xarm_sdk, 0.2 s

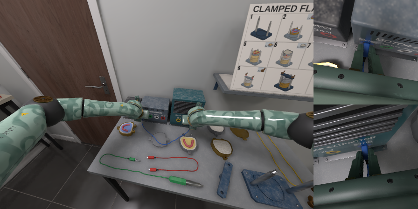R 594 -155 56, 55 -7 -83, -9 -100 3, 12. L 626 147 56, 59 -5 -81, -9 -100 -1, 12. Base. Camera 144 9 556, 78 8 -63, 10 -100 0
right.set_servo_cartesian([593.9, -154.6, 55.9, 178.1, -33.8, -4.3])
right.set_gripper_position(91)
left.set_servo_cartesian([625.8, 147.1, 56.3, -179.2, -36.0, -5.9])
left.set_gripper_position(90)
base.move(0.0, 0.0, 0.0)

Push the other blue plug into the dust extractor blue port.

right.set_servo_cartesian([596.0, -154.4, 56.2, 178.4, -35.2, -4.5])
right.set_gripper_position(245)
left.set_servo_cartesian([628.1, 147.3, 55.7, -179.7, -36.6, -5.6])
left.set_gripper_position(244)
base.move(0.3, 0.0, 0.0)
